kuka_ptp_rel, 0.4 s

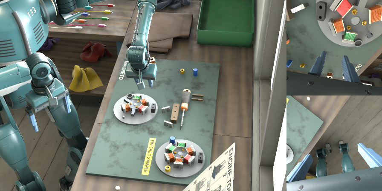R joints 102 31 -92 108 -79 91 -103, 408 -84 256, 0 0 -100, 0 -100 0, 110. L joints 96 65 -121 116 80 -87 0, 334 358 89, -21 29 -93, -80 -60 -1, 38. Torso joints 388. Base. Camera 1441 -525 1301, -58 46 -67, 65 76 -5

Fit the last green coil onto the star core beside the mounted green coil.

L: PTP_REL {A1 -0.07, A2 -0.49, A3 0.02, A4 -0.44, A5 0.12, A6 -0.50, A7 0.15}
